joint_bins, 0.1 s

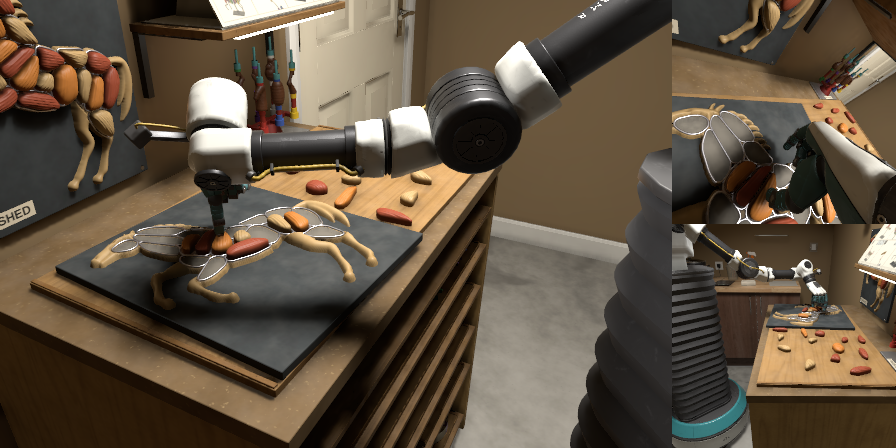R joints 42 16 44 -25 -80 82, 549 -490 67, 2 0 -100, 1 -100 0, 41, tips 14 9 124, 15 87 125, 6 43 74, -10 40 66, -21 39 59. Torso joints 443. Base. Camera 515 310 471, -17 -86 -47, -98 19 -1

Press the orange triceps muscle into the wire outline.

128 128 128 128 128 128 113 128 127 128 128 128 128 128 128 128 128 128 128 128 128 128 128 128 128 128
